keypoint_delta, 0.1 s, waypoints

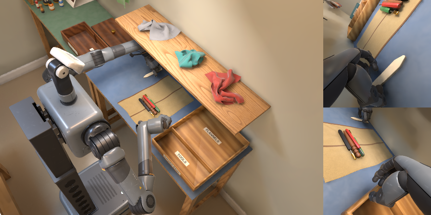R 63 1321 777, 1 100 0, 41 0 91, 23, tips 17 27 124, 25 67 125, 6 67 125, -14 67 121. L 21 1408 1261, 24 97 11, -57 5 82, 21, tips 17 -20 107, 26 -72 109, 6 -44 75, -13 -40 67. Base. Camera 2259, 4 82 57, 100 -5 0

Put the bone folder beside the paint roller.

R500500500t500500500i500500500m500500500r500500500 L501510500498499505503500497t500500500i500500500m500499500r500500500 B500500500
